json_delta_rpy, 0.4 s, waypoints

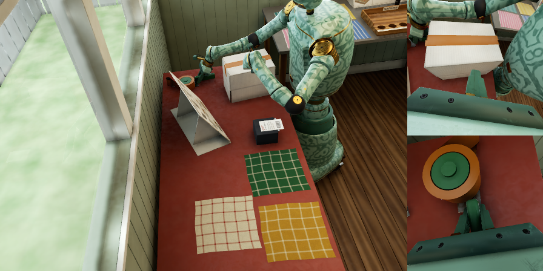R 684 -223 19, 54 4 -84, 7 -100 0, 22. L 383 86 264, -19 -71 -68, -97 24 1, 0. Base. Camera 714 1662 1353, 0 -72 -70, -99 11 -11

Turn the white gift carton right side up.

{"right": {"position": {"x": 0.0, "y": 0.3, "z": 0.2}, "rotation": {"roll": 0.0, "pitch": -0.1, "yaw": 0.0}, "grip": 0.34}, "left": {"position": {"x": -0.2, "y": 0.1, "z": 0.1}}}
